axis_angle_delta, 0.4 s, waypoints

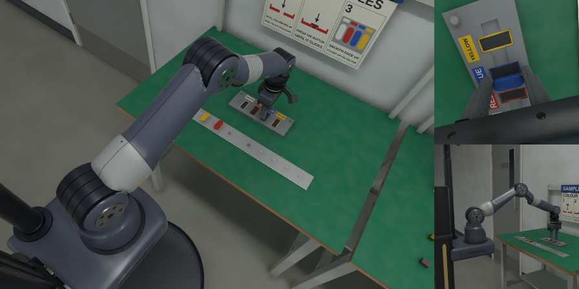R 675 -119 42, 0 -2 -100, -100 0 0, 44. Base. Camera -13 -318 849, 48 27 -84, 57 -82 7

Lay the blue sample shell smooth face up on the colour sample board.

position: 0.3 -0.7 -1.4; rotation: -0.99 -0.03 -0.14 5.9; gripper: 4.1
base: 0.0 0.0 0.0
